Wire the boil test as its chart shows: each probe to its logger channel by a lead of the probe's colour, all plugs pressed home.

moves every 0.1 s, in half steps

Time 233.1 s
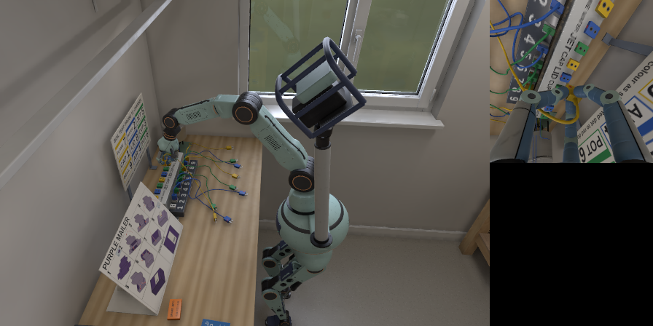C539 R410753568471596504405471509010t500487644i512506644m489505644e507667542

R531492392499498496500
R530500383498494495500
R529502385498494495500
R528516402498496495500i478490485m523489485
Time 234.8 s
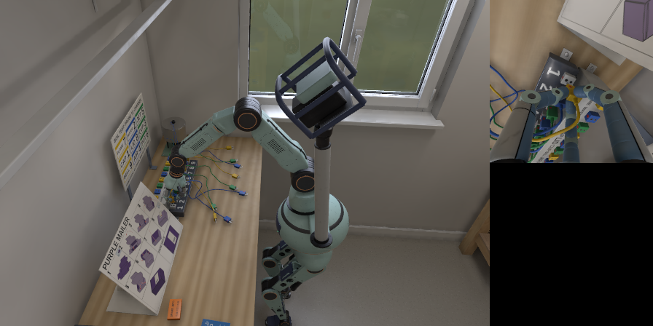C539 R421778532477597502403477506010t500487644i512506644m489506644e506666529

R499512502
R499508502
R500508500
R501508498
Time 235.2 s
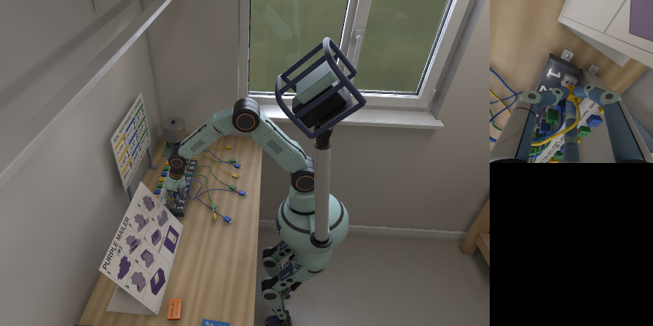C539 R421780532478598502403478507010t500487645i512506644m489506644e504667530

R500510500
R500510500
hold
hold
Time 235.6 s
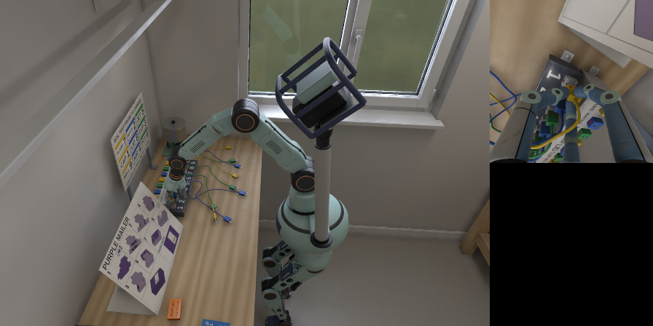C539 R421781532478598502403478507009t500487644i512506644m489506644e504668530

hold
R500510500t500516491i475489483m525488482
R500516500
R502520501
R502522501
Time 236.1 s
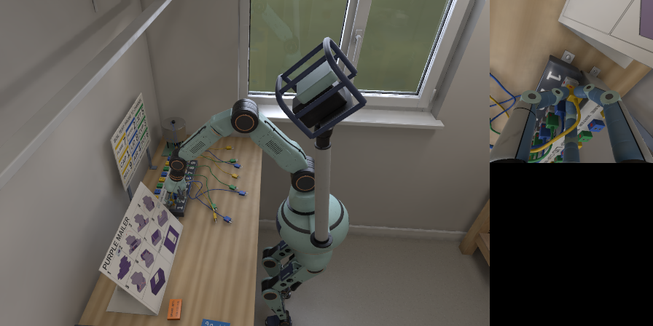C539 R421783532478597502403478507009t500488644i512506644m489506644e503668530

R502526501
R500528500
R500522500t500517490i477487483m524486483
hold
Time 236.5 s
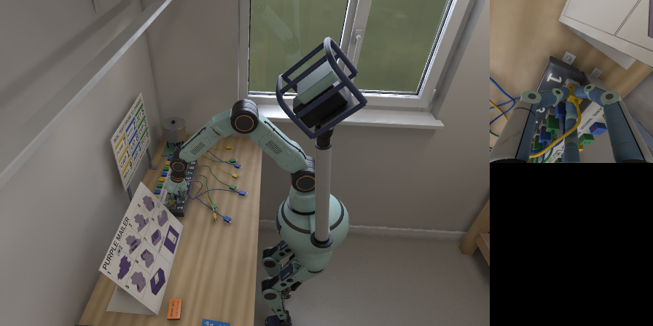C539 R422784532477597502403477507009t500488644i512506644m489506644e502669530

hold
hold
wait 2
R498510499
R498504499
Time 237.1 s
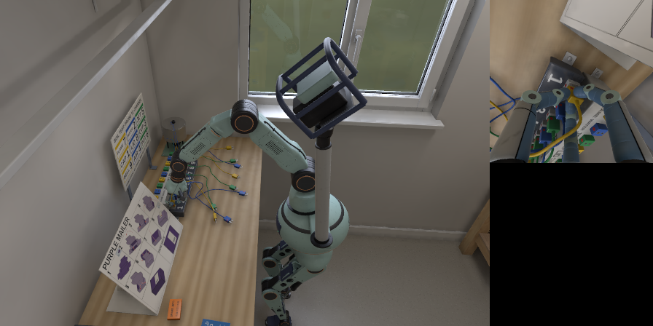C539 R422785532478597502403478506008t500490643i512506644m489505644e502669530

R498500499
R500496500
hold
hold
R500502500t500514492i478489485m523488484
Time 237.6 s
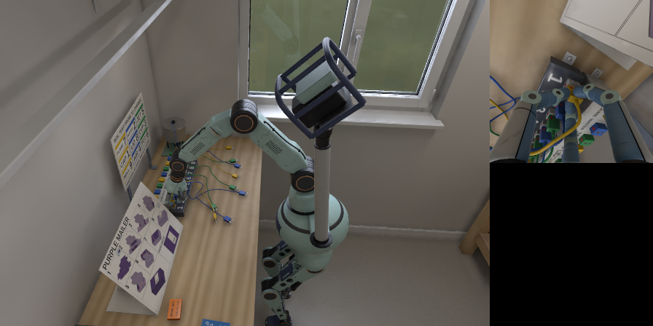C539 R422784532478598502403478507008t500489643i512505644m489505644e503669530

R500506500t500512493i480490487m521490486
Rt500507496i486493492m514493491
Rt500496501i498500499m502500499
Rt500489503i507505502m493506502
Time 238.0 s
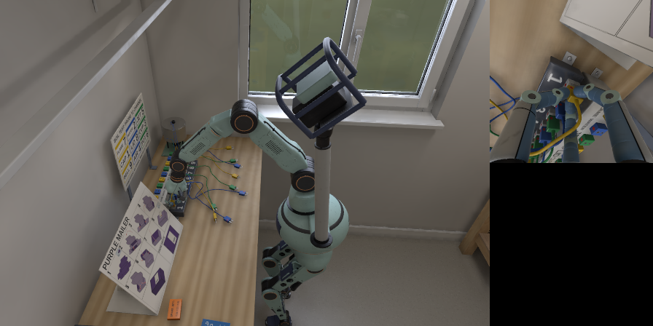C539 R422784532478598502403478507009t500488643i512505644m488505644e503669530

R500506500t500488503i508506502m491507502
Rt500490503i508507503m491507503
Rt500496501i504504502m491506502
Ri501501501m491505502
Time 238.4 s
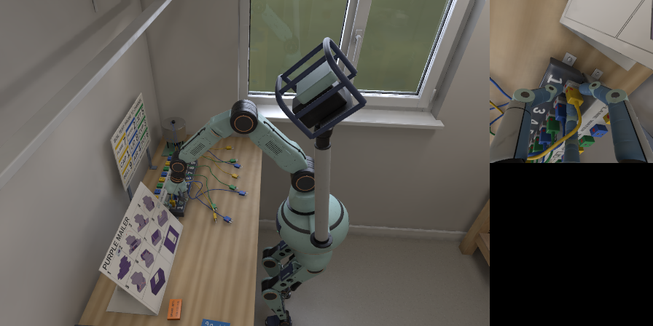C539 R422785532478598502403478506028t500476647i520512647m484510646e502669530

R499500502t500499500i501500500m489505502
R499492502m489504502
R501480503t500495500i505503500m485506502
R504456501t500494500i506503500m486505501
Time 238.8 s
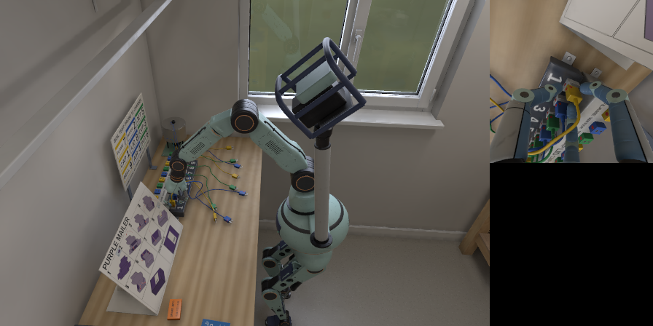C539 R422783532478598502403478506036t500475647i521512647m475515647e503668530

R505432498i505503500m489504500
R507410492m500500499
R510394491501496498500m506497499
R527396501502486494500
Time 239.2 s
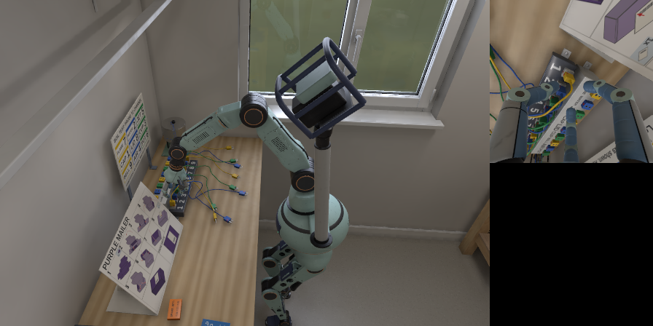C539 R424764531478598502403478505048t500470647i526515647m469518647e513661529

R548406519503476492500m505498500
R572418537503466491500
R588428552503458491500
R593440555501456490500
